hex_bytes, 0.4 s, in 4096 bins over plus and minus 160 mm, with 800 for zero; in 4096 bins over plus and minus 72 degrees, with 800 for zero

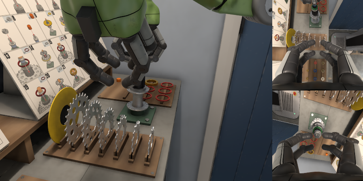R 9 162 537, 0 100 0, -100 0 -2, 22, tips 18 -19 130, 18 19 130, -18 19 130, -18 -19 130. L -22 110 321, 13 85 51, 97 0 -24, 12, tips 18 14 147, 18 -14 146, -18 -14 146, -18 14 146. Base. Camera 300, 1 41 91, 100 -2 0

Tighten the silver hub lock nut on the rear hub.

8518A0802808805257D38800800800800800800800800800800800800800800800800800800E6F800800800800800800800800800800800800800800800
